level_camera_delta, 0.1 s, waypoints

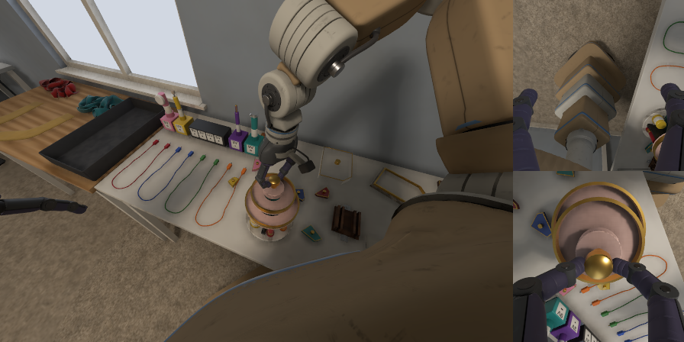R 47 368 261, 0 100 0, -82 0 -57, 22, tips 0 -19 145, 0 19 146. L -340 291 70, 0 100 0, 20 0 98, 126, tips 0 75 146, 0 -74 147. Base. Head -29 52. Camera 612, 0 79 62, 100 0 0

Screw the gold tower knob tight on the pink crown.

R501505500500584500486t500527486i500459476 L500500500500501500500t500500500i500500500 B500500501 E503499
